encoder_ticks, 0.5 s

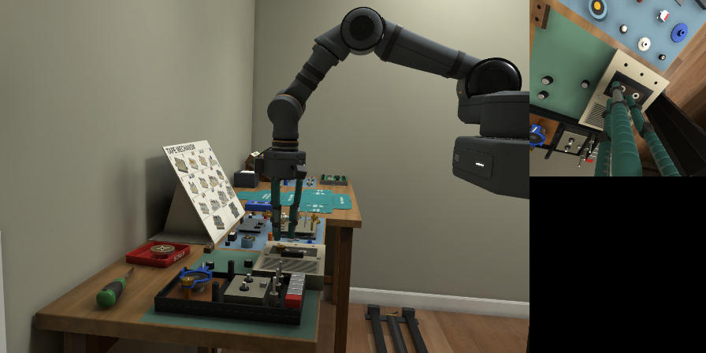R joints 85 -81 60 85 -10 40 3, 503 -182 77, 1 0 -100, -30 -95 -1, 32. Torso joints 854. Base. Camera 399 845 350, 14 -98 -13, -99 -15 3
3014,1122,2731,3018,1937,2501,2084,32,854,0,0,2048

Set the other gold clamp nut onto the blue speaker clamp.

3009,1127,2756,3010,1938,2483,2094,32,854,0,0,2048
